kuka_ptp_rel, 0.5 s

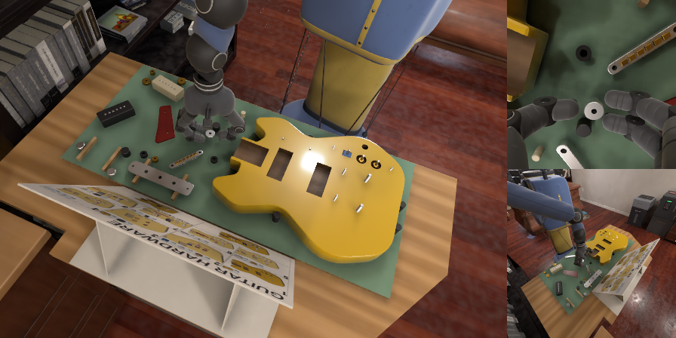R joints 122 23 -126 105 -61 23 -133, 756 -93 23, 0 0 -100, 52 -85 0, 28, tips 0 -26 159, 15 24 160, -15 24 160. Torso joints 549. Base. Camera 1154 244 716, -47 -24 -85, -56 82 8

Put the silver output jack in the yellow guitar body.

GRIP(11.9)
SET_thumb({thumb_x 0.0, thumb_y 8.1, thumb_z -0.5})
SET_index({index_x 0.0, index_y -9.8, index_z 0.7})
SET_middle({middle_x 0.0, middle_y -8.4, middle_z 0.1})
